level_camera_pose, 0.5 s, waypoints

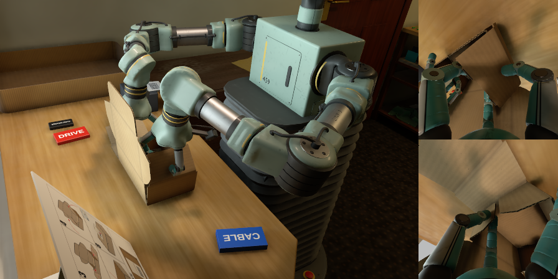R -188 593 865, -10 99 -5, 76 4 -65, 68, tips 0 -3 145, 97 57 127, 0 11 142. L -72 534 710, -15 95 26, 47 30 -83, 52, tips 0 34 136, 30 -17 137, -30 -17 138. Base. Camera 1482, 4 55 83, 100 -6 0
R453648466490599495576504435068t500500500i500500500m500500500 L482634427485595526547530417052t500500500i500500500m500500500 B500500500

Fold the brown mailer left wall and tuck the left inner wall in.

R453648466490599495576504435073t500518487i498499502m506486494 L477637436488597521548524416067t500506503i507496507m493496507
